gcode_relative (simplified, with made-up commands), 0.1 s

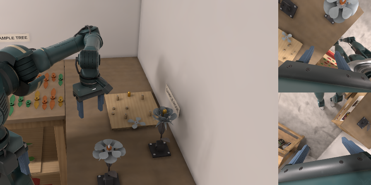R 387 -153 1241, 0 0 -100, 0 100 0, 110. L 302 285 1138, 0 -1 -100, -41 -91 0, 68. Base. Camera 825 -409 1800, -36 75 -55, 88 47 6

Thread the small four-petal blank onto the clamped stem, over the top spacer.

T2 G91 G1 X-3.2 Y17.6 Z-12.7 A0.0 B0.0 C-1.1 S68.3
